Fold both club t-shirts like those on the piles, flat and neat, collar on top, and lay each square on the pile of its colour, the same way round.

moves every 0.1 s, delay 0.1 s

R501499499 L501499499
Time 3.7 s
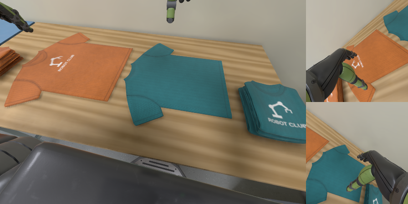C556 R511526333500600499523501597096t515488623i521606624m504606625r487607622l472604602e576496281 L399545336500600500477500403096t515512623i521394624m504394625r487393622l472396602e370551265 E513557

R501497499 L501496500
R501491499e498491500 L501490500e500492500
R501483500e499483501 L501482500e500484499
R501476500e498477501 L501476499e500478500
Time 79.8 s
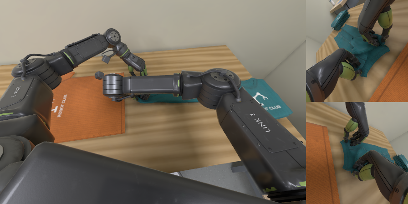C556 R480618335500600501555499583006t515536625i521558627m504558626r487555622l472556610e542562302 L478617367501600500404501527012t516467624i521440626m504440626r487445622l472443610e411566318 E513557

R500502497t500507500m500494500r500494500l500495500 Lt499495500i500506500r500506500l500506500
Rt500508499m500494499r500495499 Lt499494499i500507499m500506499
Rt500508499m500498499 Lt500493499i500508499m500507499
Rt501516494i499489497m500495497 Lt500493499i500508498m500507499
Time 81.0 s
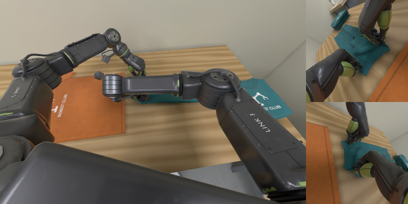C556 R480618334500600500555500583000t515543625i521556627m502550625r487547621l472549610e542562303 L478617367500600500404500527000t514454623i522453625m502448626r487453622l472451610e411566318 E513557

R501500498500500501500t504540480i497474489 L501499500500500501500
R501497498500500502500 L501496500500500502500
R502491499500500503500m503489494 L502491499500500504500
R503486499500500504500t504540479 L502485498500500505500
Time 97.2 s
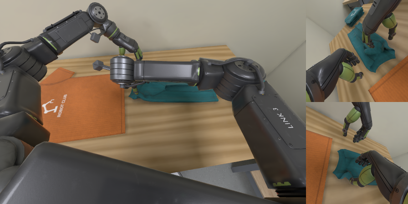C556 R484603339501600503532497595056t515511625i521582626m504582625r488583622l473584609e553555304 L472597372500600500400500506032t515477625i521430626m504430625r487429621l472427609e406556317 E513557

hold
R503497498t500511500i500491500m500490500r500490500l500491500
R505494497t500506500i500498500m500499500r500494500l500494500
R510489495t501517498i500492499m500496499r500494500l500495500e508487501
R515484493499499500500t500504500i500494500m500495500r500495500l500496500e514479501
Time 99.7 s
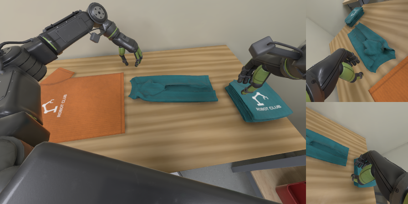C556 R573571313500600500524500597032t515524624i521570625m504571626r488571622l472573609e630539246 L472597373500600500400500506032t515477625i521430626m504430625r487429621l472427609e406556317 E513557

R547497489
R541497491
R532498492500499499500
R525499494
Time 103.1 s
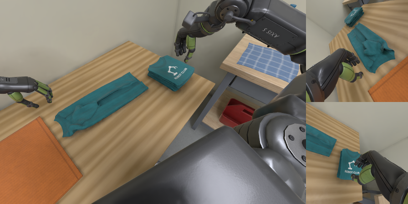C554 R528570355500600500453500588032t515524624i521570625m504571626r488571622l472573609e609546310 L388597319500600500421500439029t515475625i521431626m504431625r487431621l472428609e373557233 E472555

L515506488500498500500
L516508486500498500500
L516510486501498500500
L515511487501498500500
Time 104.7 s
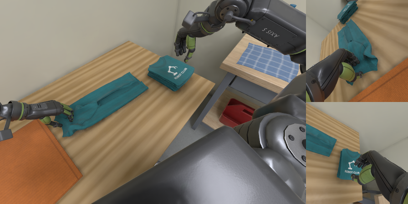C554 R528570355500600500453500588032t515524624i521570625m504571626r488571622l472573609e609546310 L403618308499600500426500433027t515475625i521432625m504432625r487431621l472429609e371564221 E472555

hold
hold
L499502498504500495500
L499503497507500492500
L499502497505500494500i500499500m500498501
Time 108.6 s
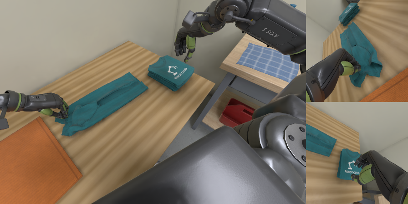C554 R528570355500600500453500588032t515524624i521570625m504571626r488571622l472573609e609546310 L405608310496600497426495433000t514456625i518448626m505453626r487453622l473451609e372561225 E472555

L501491500498500503500
L500495499t501500499
Lt500500499m500498500
Lt501499499i500502499
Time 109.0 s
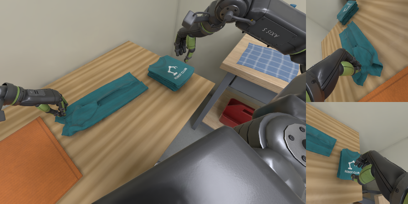C554 R528570355500600500453500588032t515524624i521570625m504571626r488571622l472573609e609546310 L406604310492599493426489434000t514458625i521448626m504451625r487449622l473447609e372558228 E472555

Lt501497499i500503499
Lt501495499m500501500
Li499503499
Li499503499
Lt501497499m500500499
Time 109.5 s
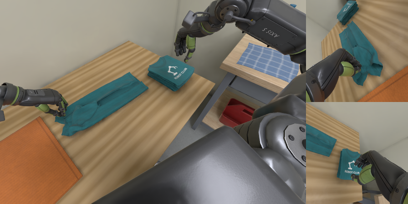C554 R528570355500600500453500588032t515524624i521570625m504571626r488571622l472573609e609546310 L406604310492599493426489434000t514458625i521448626m504450625r487449622l472447609e372558228 E472555

Li500502499
hold
Lm500501500
Lt501496499i500503499
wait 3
Lt501497498
hold
Lt501497499
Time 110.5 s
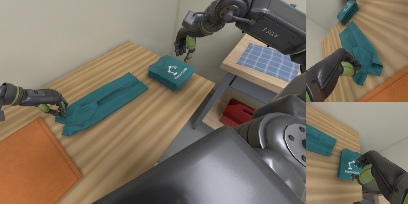C554 R528570355500600500453500588032t515524624i521570625m504571626r488571622l472573609e609546310 L406604310492599493426489434000t514457624i522448626m504450626r487449622l472447609e372558228 E472555

Lt501496499
Lt501497499i500501499m500500499r500499500l500499500
L499499498501500499500t501505500i500494500m500493500r500492500l499493500
L497499496502500497500t500515500i501486501m500487501r500484501l500487500
L496499494504500495500t500519501i500485501m500484501r501487500l500486500
L495500492506500493500t500514501i499488500m500488500r501492499l500490500
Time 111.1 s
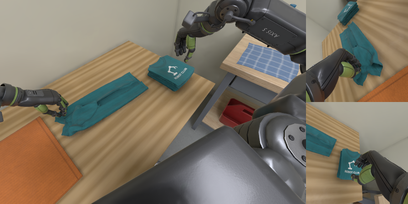C554 R528570355500600500453500588032t515524624i521570625m504571626r488571622l472573609e609546310 L405604310494600494426492433004t515462624i522443626m504444625r487442622l472441609e371559226 E472555

L494500491508500491500t501507500i499494499m500492499r500494499l500493500
L494501491509500490500
L494502492509500489500
L494503492509500489500e500505479
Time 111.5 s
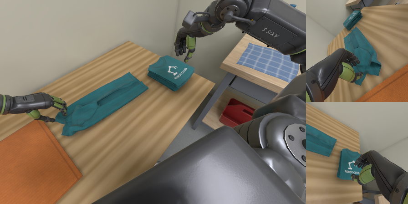C554 R528570355500600500453500588032t515524624i521570625m504571626r488571622l472573609e609546310 L403605307506600506426508434030t515476625i521431625m504431625r488431621l472429609e371561217 E472555

L495503493510500489500e500503479
L496503494510500490500e501506482
L496505494509500489500
L497505495509500489500
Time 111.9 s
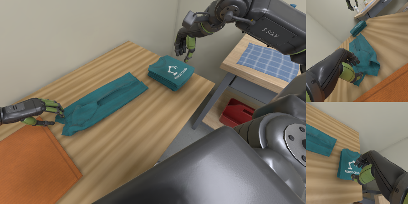C554 R528570355500600500453500588032t515524624i521570625m504571626r488571622l472573609e609546310 L402606305521596520429529436030t515476624i521431625m504430625r487430621l472429609e371564209 E472555

L497506496509500489500
L498507497510500489500
L499510498509500490500
L500513499508500491500
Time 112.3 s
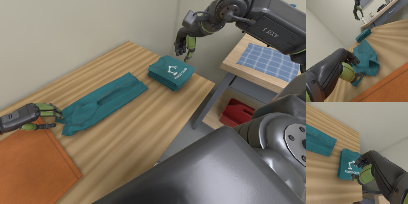C554 R528570355500600500453500588032t515524624i521570625m504571626r488571622l472573609e609546310 L401609304537587533435549442030t515476624i521431625m504430625r487430621l472429609e372569204 E472555

L500513499507500492500
L500511499506499494500
L500508500504500496500
L500505500502500498500e504510501
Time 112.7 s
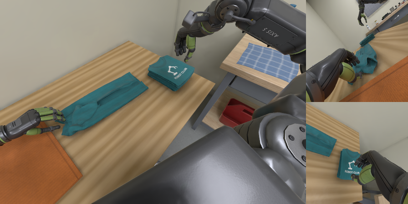C554 R528570355500600500453500588032t515524624i521570625m504571626r488571622l472573609e609546310 L401614304546578542442562448030t515476624i521431625m504430625r487430621l472429609e374575203 E472555

hold
hold
hold
L501500499
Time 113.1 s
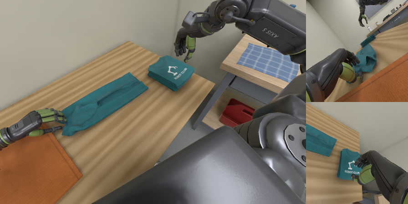C554 R528570355500600500453500588032t515524624i521570625m504571626r488571622l472573609e609546310 L401615304547577543443564449030t515476624i521431625m504430625r487430621l472429609e375578203 E472555

L501501499e502505500
L501501500e503507500
L502501501e502506501
L503501502t499501500e502506502
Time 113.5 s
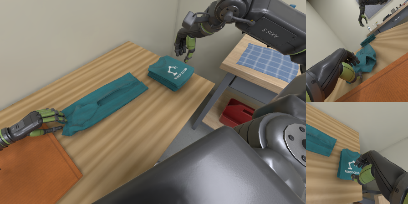C554 R528570355500600500453500588032t515524624i521570625m504571626r488571622l472573609e609546310 L401616305547577543443564449029t515475624i521431625m504430625r487430621l472429609e376579203 E472555

L504500503e502506502
L504500503e503507502
L504500503
L505500503t500503501
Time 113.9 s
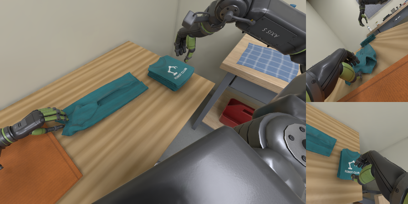C554 R528570355500600500453500588032t515524624i521570625m504571626r488571622l472573609e609546310 L403616306547577543443564449029t515474624i521431625m504430625r487430621l472429609e377582204 E472555

L505500503
L505500503
L504500504t500504501
L504500504
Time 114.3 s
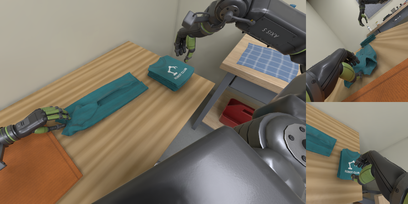C554 R528570355500600500453500588032t515524624i521570625m504571626r488571622l472573609e609546311 L404616307547577543443564449029t515474624i521431625m504430625r487430621l472429609e377583205 E472555

L504500504
L505501503
L505501503
L505501503
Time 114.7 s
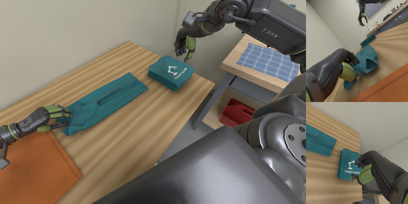C554 R528570355500600500453500588032t515524624i521570625m504571626r488571622l472573609e609546310 L406615309547577543443564449030t515475625i521431625m504430625r487430621l472429609e377583206 E472555

L504501503500500499500t500504500
L503501502
hold
hold
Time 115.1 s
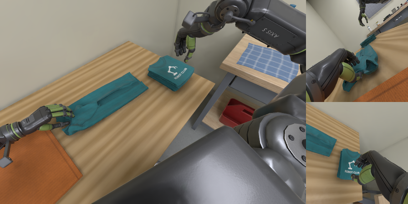C554 R528570355500600500453500588032t515524624i521570625m504571626r488571622l472573609e609546310 L407615310548577543443564449030t515476624i521431625m504430625r487430621l472429609e378584207 E472555

Lt500503501
L501501500500500501500t500498501i500505500m500504500r500504500l500505500
L501502499497500504500t500496500
L501502499493500507500t500495500i500505500m500504500r500504500l501506500
L501501500492500509500t500496500i500503500m500504500r500504500
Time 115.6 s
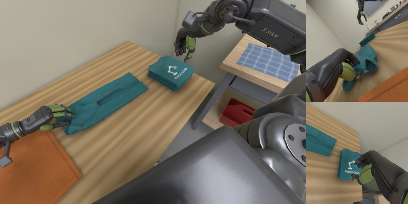C554 R528570355500600500453500588032t515524624i521570625m504571626r488571622l472573609e609546310 L407616310545580540440560447022t515472624i521435625m504434625r487434621l472433609e377583207 E472555

L500501500492500510500t501493499i500504499m500501500r500506500l500504500
L500501500492500509500t502483495i499510497m500504499r500506500l500504500
L501500500492500509500t502481493i499512496m500505498r500505500l500504500
L502499500492500510500t501487496i500508498r500503500l500503500
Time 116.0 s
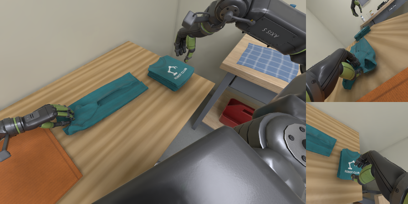C554 R528570355500600500453500588032t515524624i521570625m504571626r488571622l472573609e609546310 L407618309533590530433544440005t516460622i521443624m504437624r487440621l472438609e375578209 E472555

L502499501492500510500t500496499i500504500m500502500r500503500l500502500
L502500501492500509500t500500501i500502500l500502500
L502500501492500509500t500502501r500503500l500503500
L502500501492500509500t500503502i500501500
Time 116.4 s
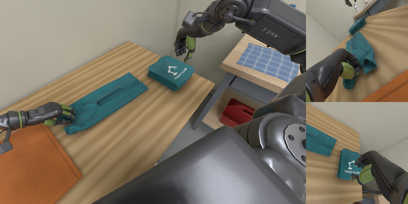C554 R528570355500600500453500588032t515524624i521570625m504571626r488571622l472573609e609546310 L407618310520596518428527435001t516458622i521443624m504440624r487443621l472441609e373574213 E472555

L502500501493500509500t500504501r500502500e498490513
L501501500495500506500t500504501i500500501l500501500
Lm500500501r500501500l500501500
L500500499t500503501i500499500
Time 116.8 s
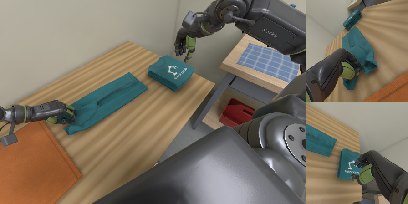C554 R528570355500600500453500588032t515524624i521570625m504571626r488571622l472573609e609546310 L408618310510599509427513434005t516462623i521444625m504440624r487445621l472443609e373570218 E472555

hold
L500501499r500501500
Lt500498500i500501500
L499501499499500501500t501488496i500506498m500503499
L499501498498500502500t502476490i499512496m501506498
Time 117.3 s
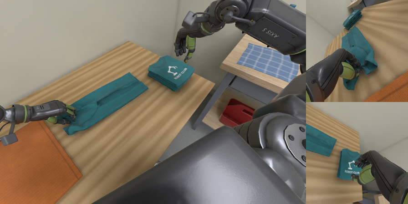C554 R528570355500600500453500588032t515524624i521570625m504571626r488571622l472573609e609546310 L408618310510599509427513433006t516463624i521444625m504441625r487446621l472444609e373570218 E472555

L498502498t504470485i499516493m501509496l500501500
L498502497
L498502497i499517493m500508497r500501500l500502500
L497503497i499518492r500502500
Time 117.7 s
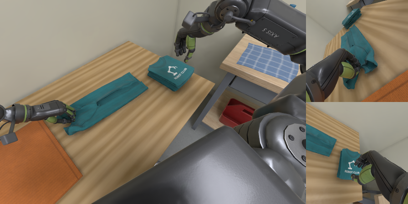C554 R528570355500600500453500588032t515524624i521570625m504571626r488571622l472573609e609546310 L407618309508599507426511433000t515457622i521444625m504444624r487447621l472445609e372570219 E472555

Lt504474486
Lt504473486i500519492m500508497l501501500
hold
Lr500501500l500501500
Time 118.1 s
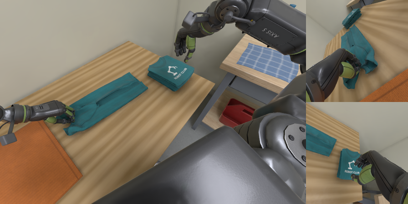C554 R528570355500600500453500588032t515524624i521570625m504571626r488571622l472573609e609546310 L407618309508599508426511433000t516451620i525448624m504445624r487448621l472446609e372570218 E472555

Lt503487493i495508497m501506498r500502500l500502500
Lt503493496
Li496506498
Lt504492496i497510495m501505498r500501500l500501500
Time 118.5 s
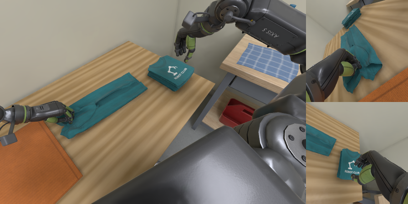C554 R528570355500600500453500588032t515524624i521570625m504571626r488571622l472573609e609546310 L407619309508599507426511433000t514438614i522454622m504449623r487450622l472448609e372570218 E472555

Lr500501500l500501500
hold
Lr500501500
Lr500501500
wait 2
L500499498499500501500t502504501i498502498m500498500r499494501l498494501
L500497498t501525508i499485503m500485502r499483501l498485501
L500493499499500501500t500541510i500473504m500479503r500474500l500477500
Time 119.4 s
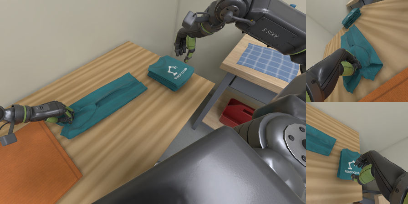C554 R528570355500600500453500588032t515524624i521570625m504571626r488571622l472573609e609546310 L406619309507600507426510433000t515438615i522454622m504449623r487450622l472448610e372570218 E472555

L500489500499500501500t500540510i500473503m500480502
L501485500499500502500i500475504m500486502r501489499l501490499
L501484500498500502500t502524504i499485501m500491500r501495499l501493499
L500485499498500502500i499495500
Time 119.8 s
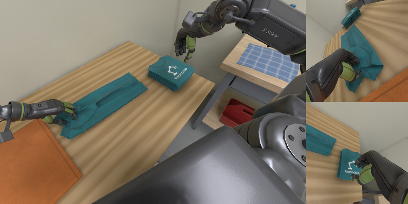C554 R528570355500600500453500588032t515524624i521570625m504571626r488571622l472573609e609546310 L407615309505600505426507433030t514473624i522429625m504429625r487425622l472426610e372568219 E472555

L499485498499500502500
L498485497499500502500t500502500
L496486496
L494487495499500501500
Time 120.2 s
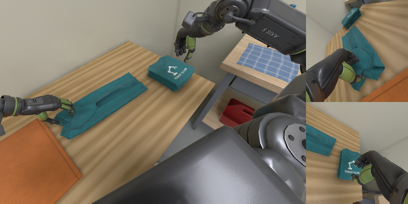C554 R528570355500600500453500588032t515524624i521570625m504571626r488571622l472573609e609546310 L406609308502600503426504433044t515482625i521424625m504424625r488423621l472422609e372565220 E472555

L493487494499500501500
L494488493498501501500
L494490493
L495493495499500501500
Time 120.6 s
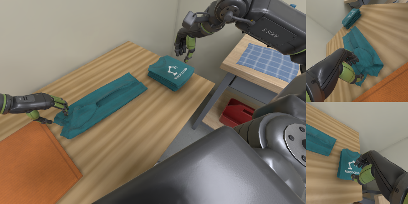C554 R528570355500600500453500588032t515524624i521570625m504571626r488571622l472573609e609546310 L404604306501600501426501433044t515483625i521424625m504424625r488423621l472422609e371563219 E472555

L497495497
hold
hold
hold
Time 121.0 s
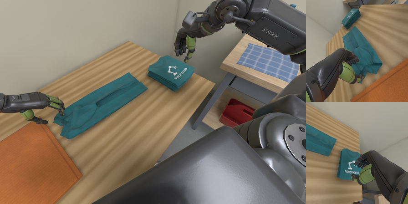C554 R528570355500600500453500588032t515524624i521570625m504571626r488571622l472573609e609546310 L402602305500600500426500433044t515483625i521424625m504424625r488423621l472422609e371562218 E472555

L500499499 B501497503
B502487512
B504474526
B507462539
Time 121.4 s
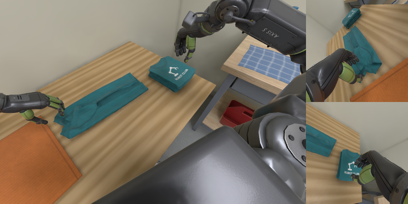C554 R528570356500600500453500588032t515524624i521570625m504571626r488571622l472573609e610546309 L403602305501600500426501433044t515483625i521424625m504424625r488423621l472422609e371562220 E472555

L505498502500500501500 B510452548
B512446553
B512444555
B511445554
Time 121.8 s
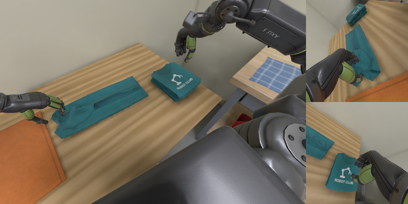C554 R528570356500600500453500588032t515524624i521570625m504571626r488571622l472573609e608546306 L402601305500600500426500433044t515483625i521424625m504424625r488423621l472422609e368562219 E472555

B510451549
B508460541
B506471529
B503484516
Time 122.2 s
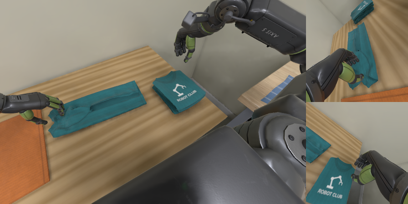C554 R527570355500600500453500588032t515524624i521570625m504571626r488571622l472573609e607545308 L401601304499600500426500433044t515483625i521424625m504424625r488423621l472422609e368562217 E472555

hold
hold
hold
hold
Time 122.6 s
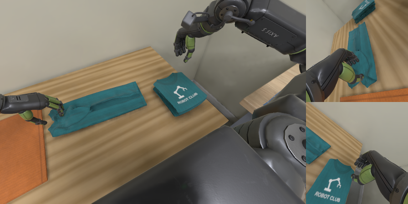C554 R527570355500600500453500588032t515524624i521570625m504571626r488571622l472573609e609545311 L402602304500600500426500433044t515483625i521424625m504424625r488423621l472422609e371562218 E472555

hold
hold
hold
hold
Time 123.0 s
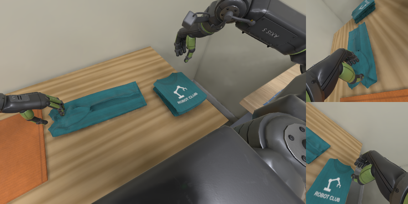C554 R528570355500600500453500588032t515524624i521570625m504571626r488571622l472573609e609546310 L402602305500600500426500433044t515483625i521424625m504424625r488423621l472422609e371562218 E472555

hold
R499499498
R497500497498500502500
R493502494495501504500
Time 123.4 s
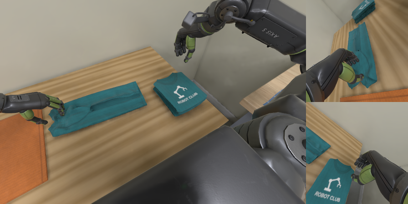C554 R527570355500600500453500588032t515524624i521570625m504571626r488571622l472573609e609546310 L402602305500600500426500433044t515483625i521424625m504424625r488423621l472422609e371562218 E472555

R489503491493501506500
R485504488491502508500
R482504486488503510500
R479504483485503511500
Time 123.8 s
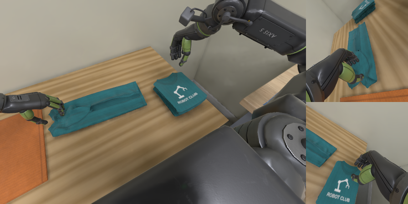C554 R522572351489599488455506589032t515524624i521570625m504571626r488571622l472573609e608546311 L402602305500600500426500433044t515483625i521424625m504424625r488423621l472422609e371562218 E472555

R476503480482504513500
R473501477479505514500
R471499475476507515500
R470496474472508515500
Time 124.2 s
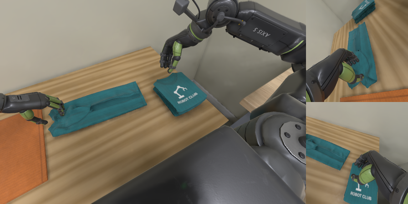C554 R510573341470587462458524587032t515524624i521570625m504571626r488571622l472573609e606546314 L402602305500600500426500433044t515483625i521424625m504424625r488423621l472422609e371562218 E472555

R469493473468510515500
R469489474465512515500
R469485475462513514500
R469481478458514512500
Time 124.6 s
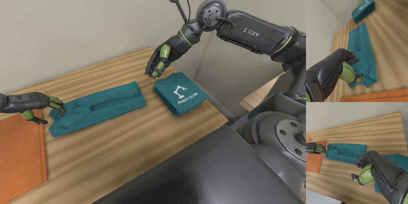C554 R496568329446551434463556574032t515524624i521570625m504571626r488571622l472573609e603547317 L402602305500600500426500433044t515483625i521424625m504424625r488423621l472422609e371562218 E472555

R469478482454515510500
R471476488450516508500e491503510
R473475495447517506500
R474476502445517504500
